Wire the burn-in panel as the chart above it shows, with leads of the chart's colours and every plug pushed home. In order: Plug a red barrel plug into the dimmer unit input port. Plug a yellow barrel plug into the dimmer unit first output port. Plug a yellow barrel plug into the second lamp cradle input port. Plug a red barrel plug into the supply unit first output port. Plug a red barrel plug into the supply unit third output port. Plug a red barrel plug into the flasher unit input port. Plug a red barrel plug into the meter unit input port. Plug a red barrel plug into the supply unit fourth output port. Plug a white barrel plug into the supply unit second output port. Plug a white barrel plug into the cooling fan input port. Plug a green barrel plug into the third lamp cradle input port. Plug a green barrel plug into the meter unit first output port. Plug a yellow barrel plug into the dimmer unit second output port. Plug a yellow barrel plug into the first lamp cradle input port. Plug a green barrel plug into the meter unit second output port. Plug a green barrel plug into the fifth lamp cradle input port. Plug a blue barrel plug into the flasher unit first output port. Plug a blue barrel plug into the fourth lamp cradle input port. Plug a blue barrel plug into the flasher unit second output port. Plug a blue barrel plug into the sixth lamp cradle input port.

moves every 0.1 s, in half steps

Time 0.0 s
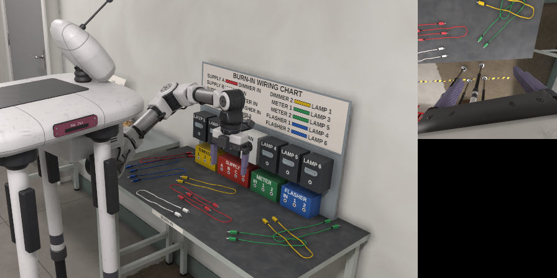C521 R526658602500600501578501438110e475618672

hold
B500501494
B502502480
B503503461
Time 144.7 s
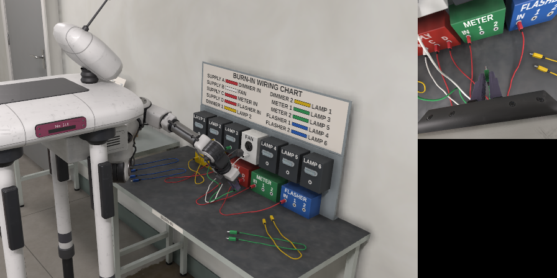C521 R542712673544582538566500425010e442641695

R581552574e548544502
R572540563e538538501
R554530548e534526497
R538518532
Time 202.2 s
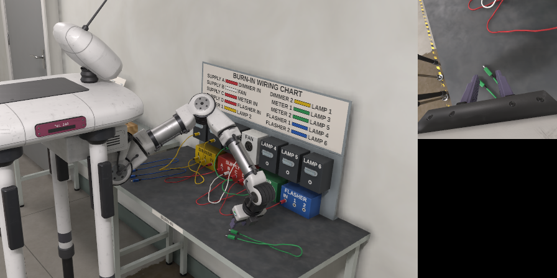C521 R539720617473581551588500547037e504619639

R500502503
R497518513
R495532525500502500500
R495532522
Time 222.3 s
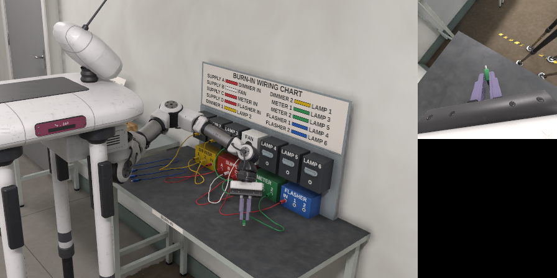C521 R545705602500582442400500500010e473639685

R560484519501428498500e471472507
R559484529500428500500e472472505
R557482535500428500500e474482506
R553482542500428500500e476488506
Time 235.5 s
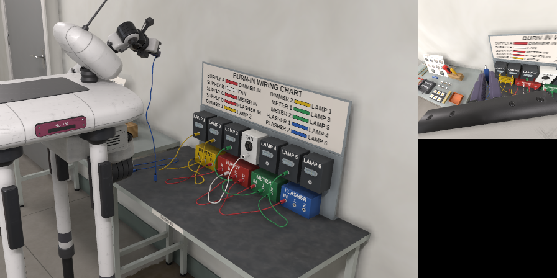C521 R456585717537544582591500459010e373625667

R508458499501516498500
R506480500
hold
hold
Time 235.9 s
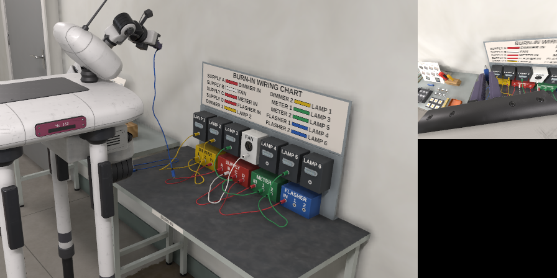C521 R457579717543544579588500453010e376624669

hold
hold
hold
hold
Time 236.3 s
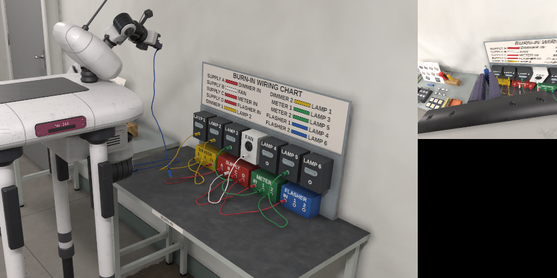C521 R457579717543544579588500453010e376624669

hold
hold
hold
hold
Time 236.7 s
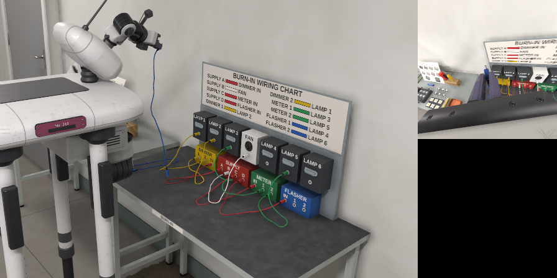C521 R457579717543544579588500453010e376624669

hold
hold
hold
hold
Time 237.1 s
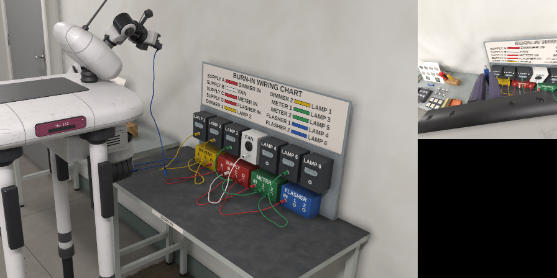C521 R457579717543544579588500453010e376624669

hold
hold
hold
hold
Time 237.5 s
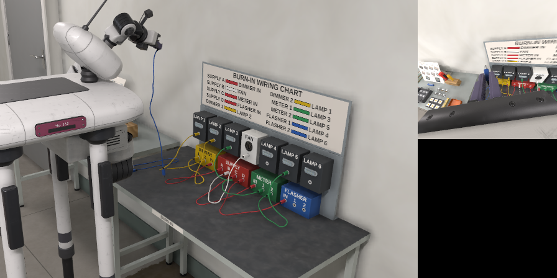C521 R457579717543544579588500453010e376624669

hold
hold
hold
hold
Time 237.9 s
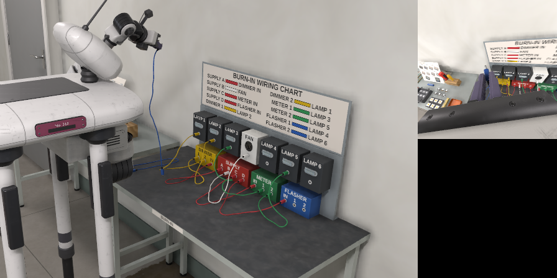C521 R457579717543544579588500453010e376624669

hold
hold
hold
hold
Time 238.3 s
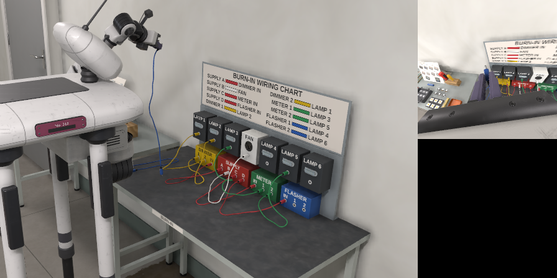C521 R457579717543544579588500453010e376624669

hold
hold
hold
hold
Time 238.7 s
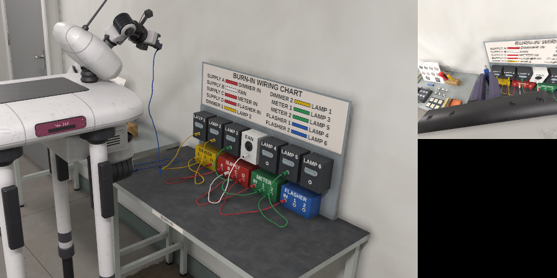C521 R457579717543544579588500453010e376624669

hold
hold
hold
hold
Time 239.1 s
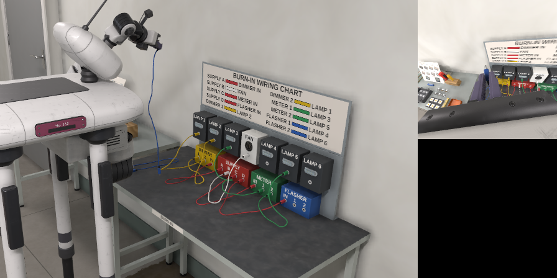C521 R457579717543544579588500453010e376624669

hold
hold
hold
hold
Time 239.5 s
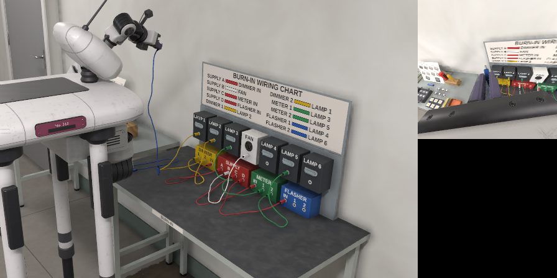C521 R457579717543544579588500453010e376624669

hold
hold
hold
hold
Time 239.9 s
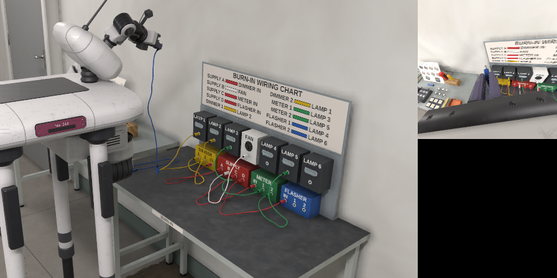C521 R457579717543544579588500453010e376624669

hold
hold
R503500497500502500500
R523500482500506500500
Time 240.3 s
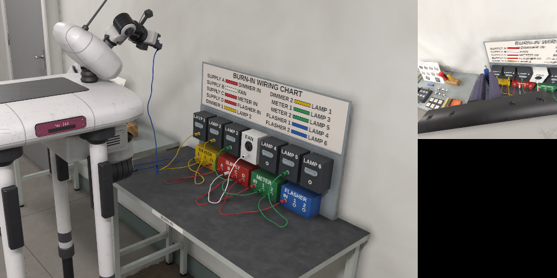C521 R457579716543544579588500452010e376624669

R544500466500512500500e513492506
R556500456500516500500e518490510
R557500454500518500500
R557500454500518500500e540502534
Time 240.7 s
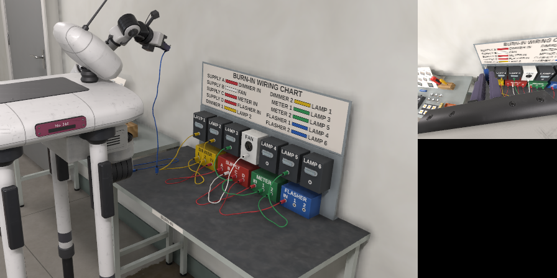C521 R467579709550543575583500444010e379622671

R558502452500518500500e549504538
R568502445500520500500e548496530
R578500435500524500500e544486519
R594498420500528500500e553478518
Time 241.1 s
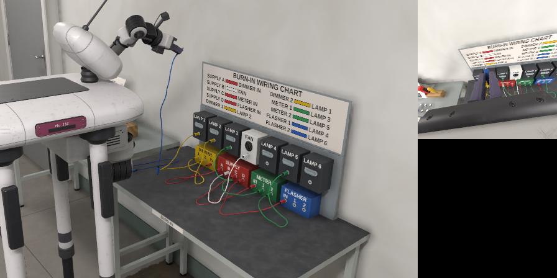C521 R481579698560544567574500433010e388621677

R605500410498532499500e561476520
R610502404500534500500e568474518
R607502402500536500500e570478517
R605506397500542500500e574488521
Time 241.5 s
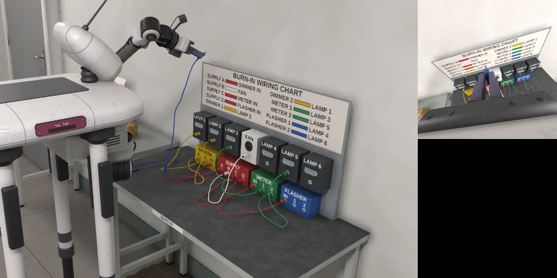C521 R502580680574544552557500418010e402616680

R602510392498550499500e576500525
R597516388498556499500e580512529
R591522386501556498500e585518530
R583534387501550498500e582520524
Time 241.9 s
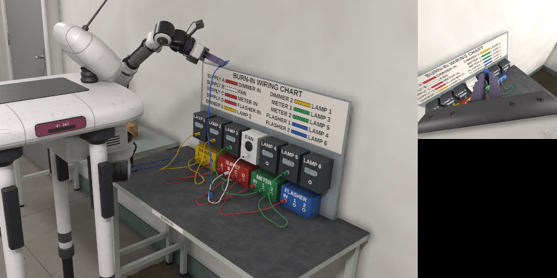C521 R522583658587544523525500403010e418617685

R576550391500540500500e578518519
R565576408498520506500e595526518
R555598423498500514500e610526512
R547612432497488519500e615522500
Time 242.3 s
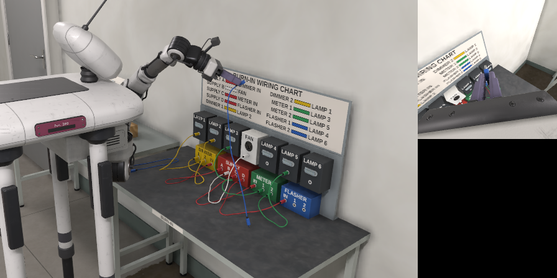C521 R536597638588547508509500400010e436621689

R544614435498482521500e616516490
R543614437498482521500e601504480
R543614437496482520500e597502472
R541614435496482520500e597504466
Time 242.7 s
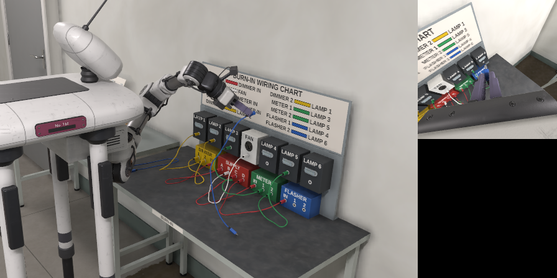C521 R545620626579560517521500402010e457623686

R540614437496482520500
R540620447495482522500
R535624462493482520500
R526630491492482522500e546528486
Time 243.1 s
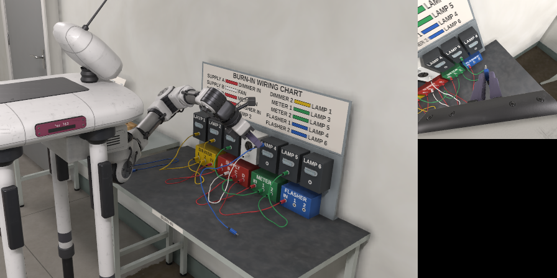C521 R553644615566571524534500406010e474624678

R517634517492482522500e526540503
R512634536492482519500e513552516
R508632541493482515500e509560521
R508632543495482509500e503560521
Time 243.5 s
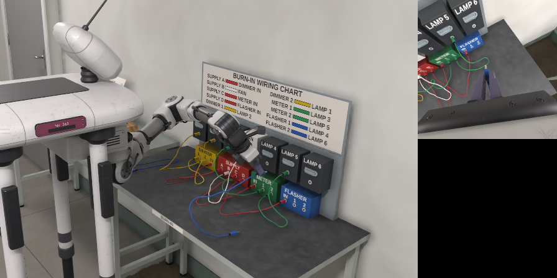C521 R556671620553580527545500411010e478634680

R511630543497482503500e503560518
R522624548500482500500e504556514
R536616557500482500500e508558509
R554606564500482500500e513556503
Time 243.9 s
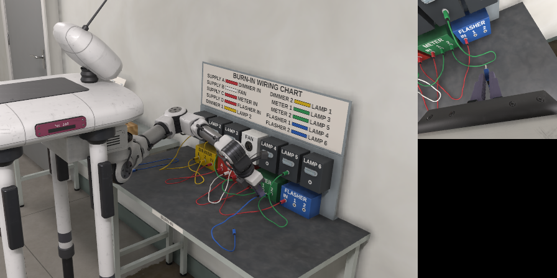C521 R560696630548581533556500417010e479646683

R565598568500484500500e514550499
R574588570500486500500e518548494
R579578574498488499500e522548490
R578558571500492497500e519534490
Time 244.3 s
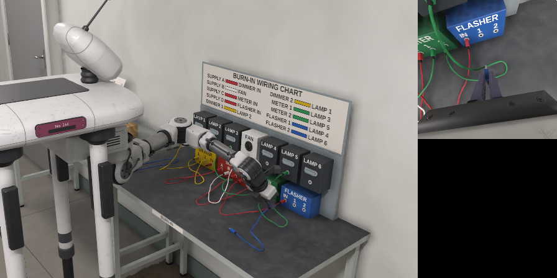C521 R574715644544582537565500424010e483656682

R574542565501496498500
R561522552
R544510537
R524502521
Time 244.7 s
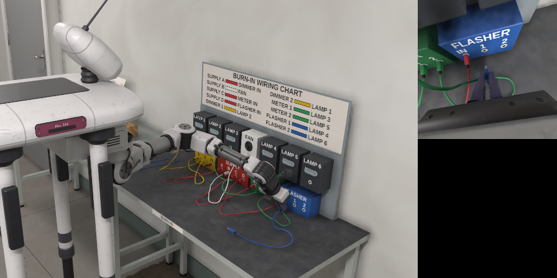C521 R586721655543581539566500425010e486661680

hold
hold
hold
hold
R515502507
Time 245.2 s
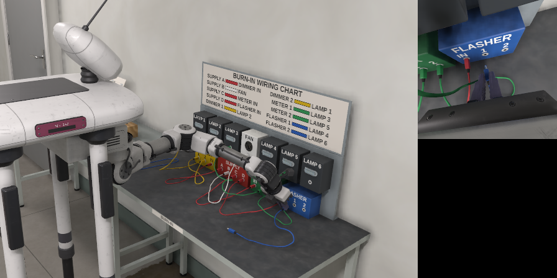C521 R587721656544581539566500425010e486661680

R528504513498500499500e515500489
R530504515
R523500517
R520500517500500500500
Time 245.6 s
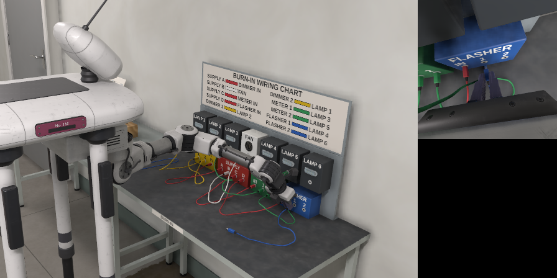C521 R592722659544581538566499425010e488661678

R522498521
R523498519
R526500522
R524500521
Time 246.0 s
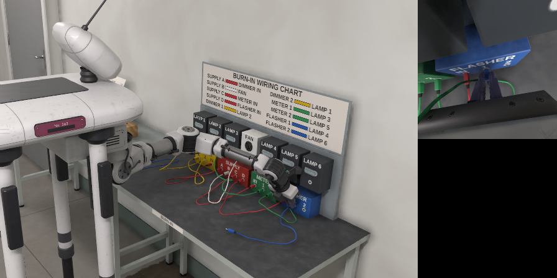C521 R595722661542583537566500425010e490662677

hold
R514500512
R509500508
R508500506
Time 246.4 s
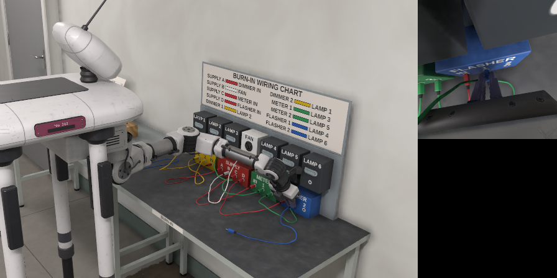C521 R595722662542583538566500425010e490662677

hold
hold
R500502500500500500500
hold
hold
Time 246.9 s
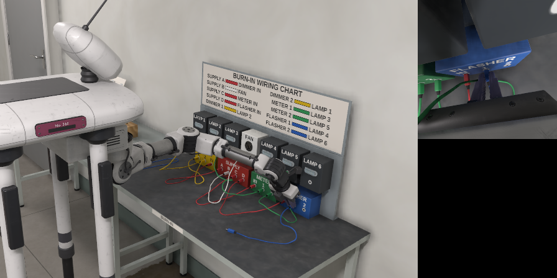C521 R595722662542582538566500425010e490662677

hold
R502502501500500500514
hold
hold
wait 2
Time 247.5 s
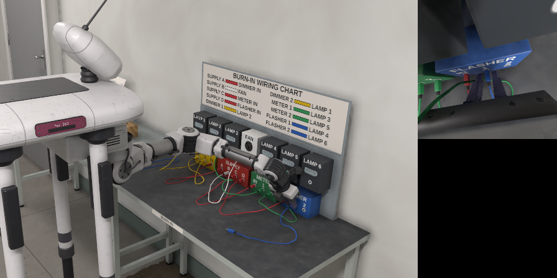C521 R595722662543582538566500425024e490663677

hold
R498498499
R489484491501500498500
R477468481
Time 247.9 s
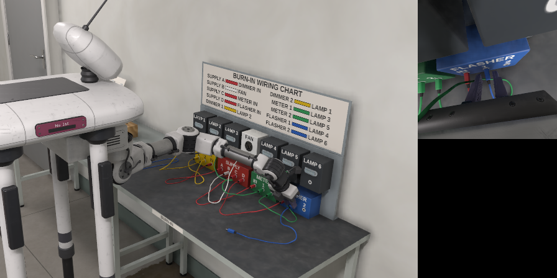C521 R594720660543582538566500425024e489662677

R457452461501500498500e479470516
R437446444e480462514
R420444430e476462516
R411446422500500500500e478464513
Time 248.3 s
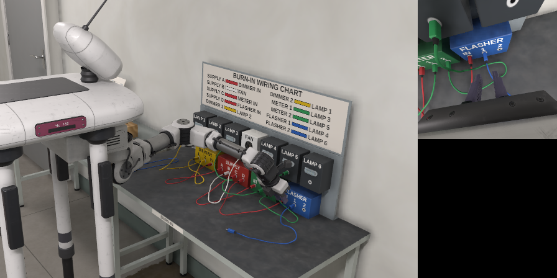C521 R581710649544581538566499425024e485656681

R411448417500504500500e481466510
R415452412500512500500e485466506
R449468418499532502500
R489488426500554503500
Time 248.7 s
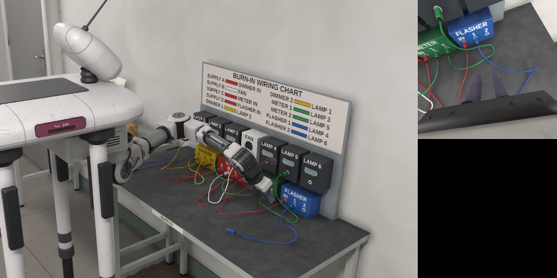C521 R568701632549581531555499416024e482650682

R517502436500570503500e484508513
R522508437500574500500e484514513
R518510439498574499500e483520514
R512510437498574499500e485522511
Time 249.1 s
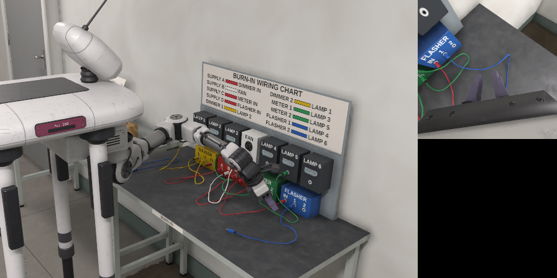C521 R572703619558581504507500400024e479652684

R505510439500574500500e489524509
R496510439499574502500e491522508
R489508438499574502500e496524505
R482510440500574500500e497524503
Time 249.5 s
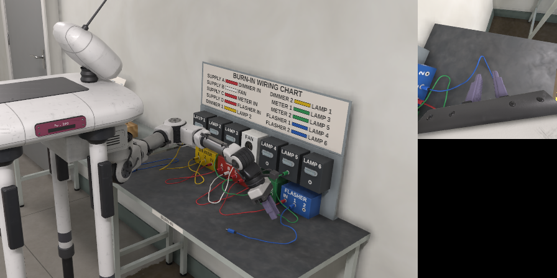C521 R571705607552582475457500410024e477657686

R477508444498574499500e499528502
R472508450498574499500
R465508455500574500500
R461508459500574500500
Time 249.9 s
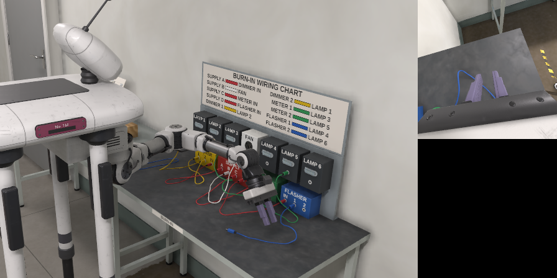C521 R565706597534581453419500442024e478663686

R456510465500574500500e515542489
R454510471499574502500e517536486
R451508480500574500500e524526481
R449510486500574500500e524524481
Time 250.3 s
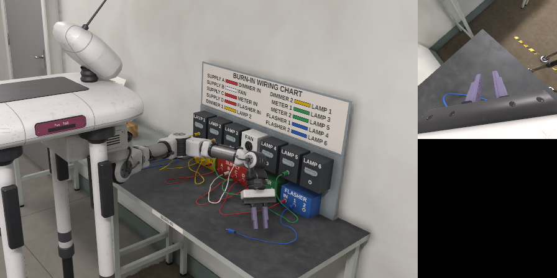C521 R555708592507581442401500489024e482670683

R450506494500572500500e525520479
R450504500500572500500e527514478
R452504507500574500500e528510476
R454502514500574500500e528502476
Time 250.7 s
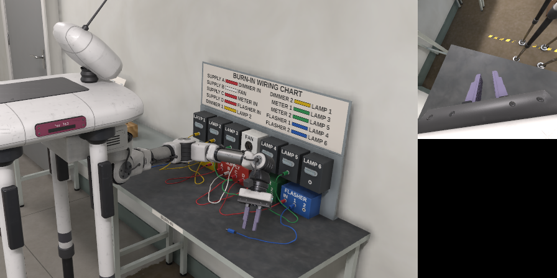C521 R546709592478581446408501538024e487674678

R458500519500574500500e533494473
R460500526500574500500e528494476
R466500531500574500500e529490475
R472498536500572500500e531460476
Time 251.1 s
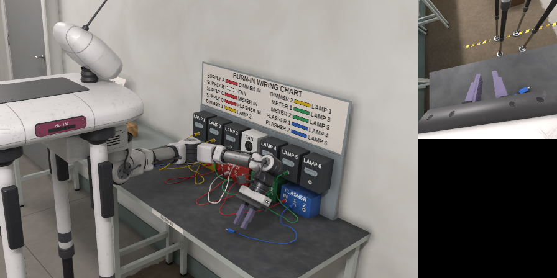C521 R538709598455581463438501579024e493673674

R476500540502572501500e529430478
R481500544502572501500
R490500546500574500500
R496502549500572500500
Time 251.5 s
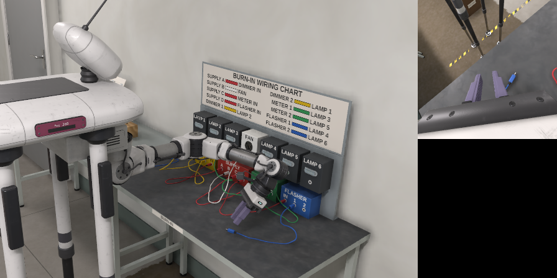C521 R535709606443581490484501599024e498664669

R504506548500572500500
R508512549500572500500e515346460
R514524546501568498500e516344456
R518532547501562498500e514396459
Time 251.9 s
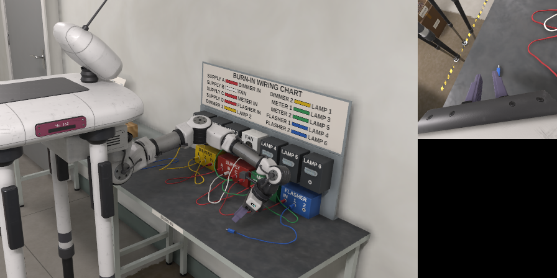C521 R536713616445581519532500595024e502647663

R513542534498550499500e508476481
R506544524498532499500
R501530514500516500500
R500512506500506500500
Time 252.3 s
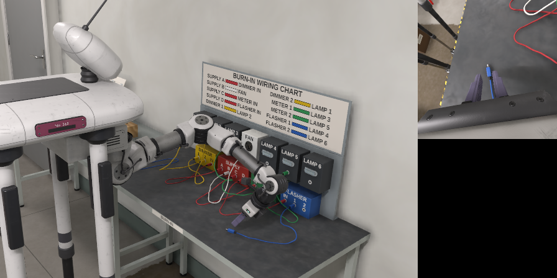C521 R537720620449581529550501587024e503645660

hold
hold
hold
R489520507500502500500
R480538512503504500500
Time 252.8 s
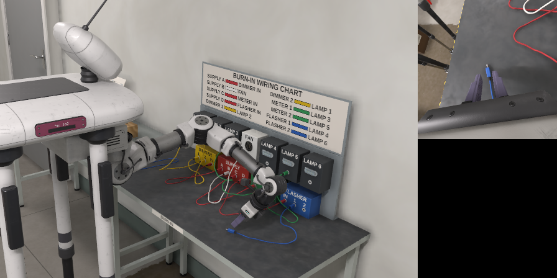C521 R536722621450582529551500586024e503646661

R480544512e497516510
R491532508e499510504
R497522503e502510501
R499516502e500506500
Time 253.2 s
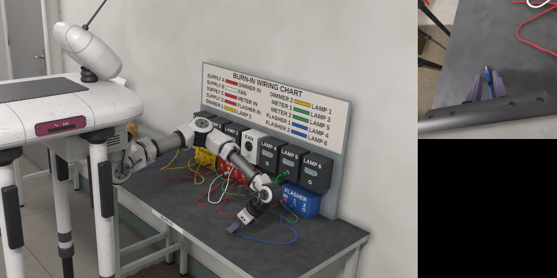C521 R534728622450581530552499586024e502649662

Re500502500
hold
hold
hold
R501500498500500500476
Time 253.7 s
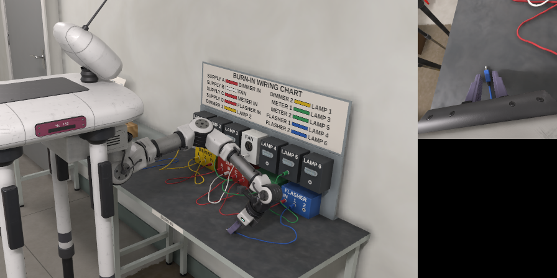C521 R534729622450581530551499586024e502649662

hold
R500500500
hold
hold
